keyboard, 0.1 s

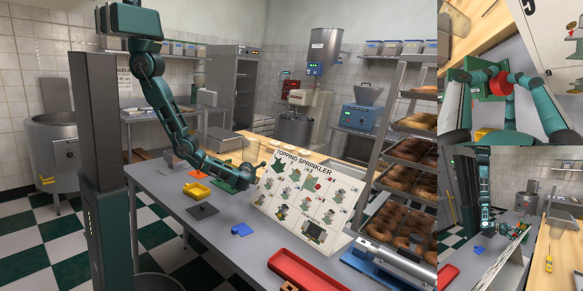R 187 543 1089, 26 67 70, -4 73 -68, 27, tips 0 -31 152, 2 1 150, -27 16 151. Base. Camera 634, 2 32 95, 100 -6 0

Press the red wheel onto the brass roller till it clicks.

> d1 r1 w6 x15 middle -1 0 0
